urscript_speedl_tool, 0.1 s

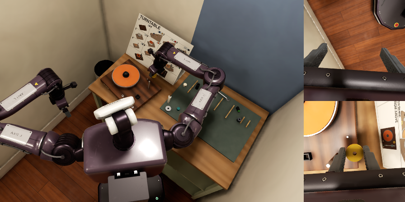R 79 1157 808, -18 97 17, 71 0 70, 36. L -396 1105 541, 0 100 0, 47 0 -88, 110. Base. Camera 1293, 5 88 47, 100 -6 0

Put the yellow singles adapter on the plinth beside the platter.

speedl(in_tool([0.000, 0.000, 0.000, 0.00, 0.00, 0.00]), a=5) # right
rq_move(192) # right
speedl(in_tool([0.000, 0.000, 0.000, 0.00, 0.00, 0.00]), a=5) # left
rq_move(0) # left
set_base([-0.005, -0.053, 0.30])
